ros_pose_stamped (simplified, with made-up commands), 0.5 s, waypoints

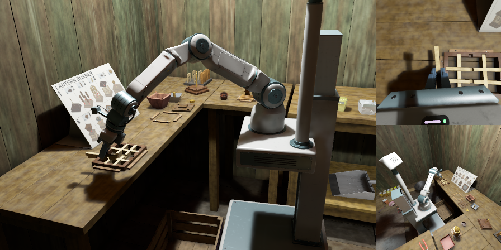R 628 428 71, 47 1 -88, 0 -100 -1, 10. Base. Camera 38 1432 637, 24 -89 -38, -97 -24 -4
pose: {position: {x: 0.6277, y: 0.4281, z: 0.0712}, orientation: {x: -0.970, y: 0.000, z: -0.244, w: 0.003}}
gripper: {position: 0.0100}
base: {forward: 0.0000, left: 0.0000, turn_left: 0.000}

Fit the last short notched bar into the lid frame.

pose: {position: {x: 0.6118, y: 0.3298, z: 0.0550}, orientation: {x: -0.970, y: 0.046, z: -0.240, w: -0.015}}
gripper: {position: 0.0001}
base: {forward: 0.0001, left: 0.0000, turn_left: 0.000}
